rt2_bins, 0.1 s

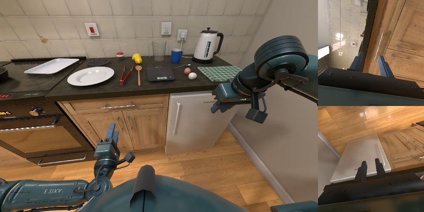R 370 -249 214, 35 0 -94, 1 100 0, 25. L 405 157 95, 100 2 2, 2 0 -100, 45. Base. Head -6 41. Camera 113 -8 475, 75 -7 -66, -10 -100 0

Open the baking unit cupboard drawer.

0 128 128 128 128 128 128 197 128 128 128 128 128 128 151 129 129 129 128 128
